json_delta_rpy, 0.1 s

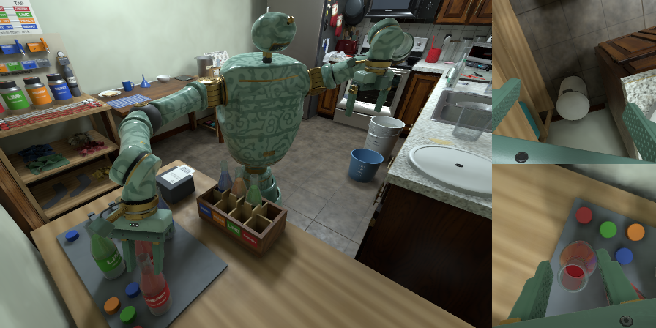R 642 -511 175, 31 -15 -94, -43 -90 0, 47. L 427 199 349, 0 0 -100, 0 100 0, 110. Base. Camera 979 -406 615, -79 28 -55, 33 94 0

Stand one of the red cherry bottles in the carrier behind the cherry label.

{}
